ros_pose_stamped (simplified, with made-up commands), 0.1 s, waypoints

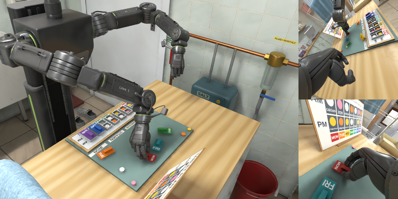R 613 -75 29, 25 7 -97, 27 -96 0, 22, tips 12 22 105, 19 57 106, 5 57 105, -8 34 56, -18 33 50. L 469 316 131, 0 0 -100, -50 87 0, 10, tips 15 -24 91, 15 -55 92, 5 -36 62, -8 -34 55, -18 -33 50. Base. Camera 967 -589 699, -47 68 -57, 80 60 5
right_pose: {position: {x: 0.6129, y: -0.0751, z: 0.0294}, orientation: {x: -0.982, y: -0.134, z: -0.129, w: 0.016}}
right_gripper: {position: 0.0223}
right_thumb: {thumb_x: 0.0121, thumb_y: 0.0218, thumb_z: 0.1046}
right_index: {index_x: 0.0194, index_y: 0.0566, index_z: 0.1056}
right_middle: {middle_x: 0.0051, middle_y: 0.0568, middle_z: 0.1050}
right_ring: {ring_x: -0.0085, ring_y: 0.0337, ring_z: 0.0556}
right_little: {little_x: -0.0177, little_y: 0.0332, little_z: 0.0500}
left_pose: {position: {x: 0.4691, y: 0.3157, z: 0.1312}, orientation: {x: -0.258, y: 0.966, z: -0.002, w: 0.002}}
left_gripper: {position: 0.0095}
left_thumb: {thumb_x: 0.0148, thumb_y: -0.0236, thumb_z: 0.0906}
left_index: {index_x: 0.0147, index_y: -0.0554, index_z: 0.0917}
left_middle: {middle_x: 0.0051, middle_y: -0.0362, middle_z: 0.0620}
left_ring: {ring_x: -0.0080, ring_y: -0.0343, ring_z: 0.0554}
left_little: {little_x: -0.0183, little_y: -0.0325, little_z: 0.0496}
base: {forward: 0.0000, left: 0.0000, turn_left: 0.000}

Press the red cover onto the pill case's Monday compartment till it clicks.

right_pose: {position: {x: 0.6133, y: -0.0748, z: 0.0303}, orientation: {x: -0.983, y: -0.136, z: -0.124, w: 0.016}}
right_gripper: {position: 0.0153}
right_thumb: {thumb_x: 0.0121, thumb_y: 0.0278, thumb_z: 0.1046}
right_index: {index_x: 0.0194, index_y: 0.0506, index_z: 0.1056}
right_middle: {middle_x: 0.0051, middle_y: 0.0528, middle_z: 0.1050}
right_ring: {ring_x: -0.0084, ring_y: 0.0338, ring_z: 0.0550}
right_little: {little_x: -0.0183, little_y: 0.0332, little_z: 0.0492}
left_pose: {position: {x: 0.4693, y: 0.3158, z: 0.1312}, orientation: {x: -0.258, y: 0.966, z: -0.001, w: 0.002}}
left_gripper: {position: 0.0104}
left_thumb: {thumb_x: 0.0149, thumb_y: -0.0231, thumb_z: 0.0907}
left_index: {index_x: 0.0152, index_y: -0.0547, index_z: 0.0916}
left_middle: {middle_x: 0.0052, middle_y: -0.0363, middle_z: 0.0616}
left_ring: {ring_x: -0.0080, ring_y: -0.0344, ring_z: 0.0549}
left_little: {little_x: -0.0181, little_y: -0.0323, little_z: 0.0487}
base: {forward: -0.0001, left: 0.0000, turn_left: 0.000}
